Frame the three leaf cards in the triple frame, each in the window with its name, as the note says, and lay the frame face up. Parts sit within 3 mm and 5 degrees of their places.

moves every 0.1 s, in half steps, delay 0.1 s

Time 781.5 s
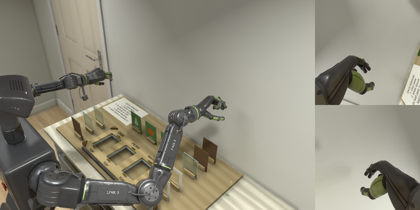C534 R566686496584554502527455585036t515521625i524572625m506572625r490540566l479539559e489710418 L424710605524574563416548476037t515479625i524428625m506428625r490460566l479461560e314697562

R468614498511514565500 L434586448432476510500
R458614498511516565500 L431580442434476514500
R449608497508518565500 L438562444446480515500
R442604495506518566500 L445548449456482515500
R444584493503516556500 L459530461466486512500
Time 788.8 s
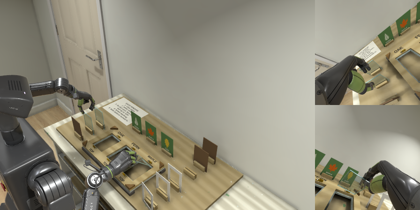C534 R470741492555559559549420533000t515539624i523553625m507553625r489542556l478541551e426762384 L400736583500600500426500433037t515479625i524428625m506428625r490460566l479461560e305694558

R500500497
hold
Rm499494497r500501499
hold
hold
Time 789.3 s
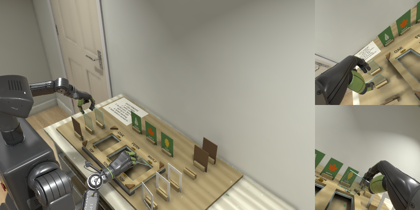C534 R470741492556558559549419533000t515539624i523553625m506552625r490543556l478541551e426762384 L400736583500600500426500433037t515479625i524428625m506428625r490460566l479461560e305694558

R502500499 L502506496t500494500i500504501m500504501
R503502500 L505514496
R506502501 L505526496502500499500t500494500i500504500m500505500
R506502501 L506534498t500495500i500506500m500506500
R503504500501498502500 L505536496t500495500i500506500m500506500
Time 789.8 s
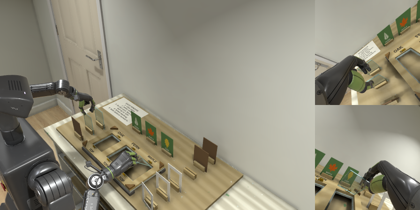C534 R471742492556558559549419533000t515539624i523553625m506552625r490543556l478541551e427762384 L401741583500600500426500433026t515473625i524432626m506432626r490460566l479461560e305696558

R503504500 L503530498t500495500i500505500m500505500
R503510498502500499500 L500522497t500495500i500506500m500506500
R502514496 L500512497t500495500i500506500m500506500
R502512493 Lt500495500i500506500m500506500
R507504489500502497500e504496489 Lt500495500i500507500m500506500
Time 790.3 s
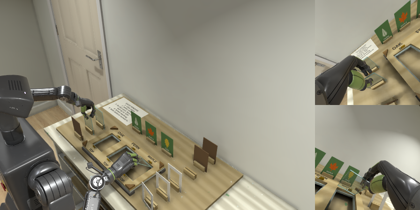C534 R471745493555558560549419533000t515539624i523553625m506552625r490543556l478541551e425762383 L401748583500600500426500433010t515466625i524441626m506441626r490460566l479461560e306698558

R507500489 Lt500495500i500507500m500506500
R505500493498500497500 Lt500495500i500506500m500506500
R500502500495502494500 Lt500494499
R495504507493502491500 Lt500495498i499503498m500502498r500500499l500500499
R494508512491502489500 Lt501491496i498505498m500503497r500500497l500500498
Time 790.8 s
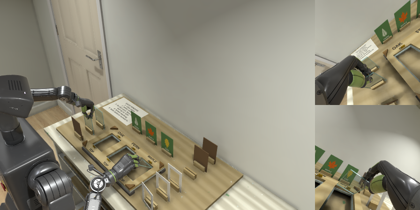C534 R472746492559557557546418535000t515539624i523552625m506552625r490543556l478541551e426761383 L401748583501600500426501433000t515462625i524447626m506448627r490460566l479461560e305697558

R497510512491502489500 Lt501487495i498506497m500505496l501500497
R498506507495500494500 Lr500500497
Lr500500497l501499497
Lr500500497
Lr500500497l500500498
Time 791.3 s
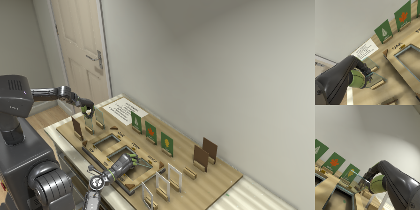C534 R472748494562556554541417538000t515539624i523552625m506552625r490543556l478541551e426762385 L401748583501600500426500433000t515461624i524448626m507447625r490460562l479460556e306697558

R500500497498500501500t501507498i500497499m500496498 Lr500500497l500500498
R501502492490500510500t500502499i500499499m500499499
R500508487482500522500t500499500i500501500m500501500 L500496497r500499497l500499498
R494520487475500527500t500497500i500503500m500503500 L500486497
R490530487474500528500t500495500i500505500m500505500 L500474497
